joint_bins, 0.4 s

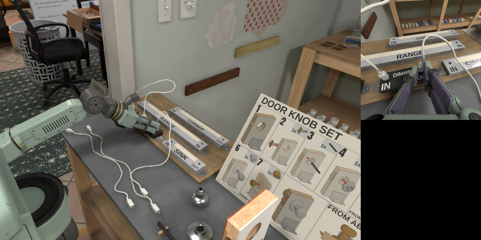R joints -107 80 77 115 86 53 9, 696 293 61, 78 -20 -60, -25 -97 0, 12. Torso joints 565. Base. Camera 220 -404 659, 55 62 -56, 77 -64 4

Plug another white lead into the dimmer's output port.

129 129 128 128 128 129 127 51 128 128 128 128
